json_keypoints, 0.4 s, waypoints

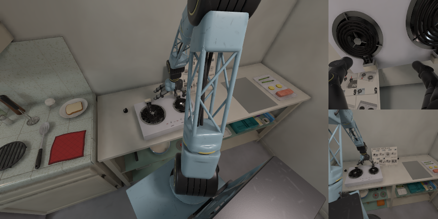R 558 -281 171, 18 -13 -98, 52 85 -2, 130, tips 0 -79 176, 30 125 157, 0 75 178, -30 125 157. Camera 5 160 842, 54 -36 -76, -55 -83 0
{"arm": {"points": [536.7, -265.5, 287.9, 518.5, -344.5, 171.9, 597.0, -216.6, 169.5], "thumb": [0.0, -78.6, 176.0], "index": [30.3, 125.0, 156.6], "middle": [0.0, 74.7, 177.9], "ring": [-30.3, 124.9, 156.7]}}

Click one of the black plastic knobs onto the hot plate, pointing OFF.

{"arm": {"points": [598.1, -186.9, 304.1, 585.7, -234.8, 178.5, 684.8, -165.0, 202.9], "thumb": [0.0, -67.7, 175.9], "index": [30.3, 123.8, 157.4], "middle": [0.0, 56.9, 178.1], "ring": [-30.3, 125.3, 157.0]}}
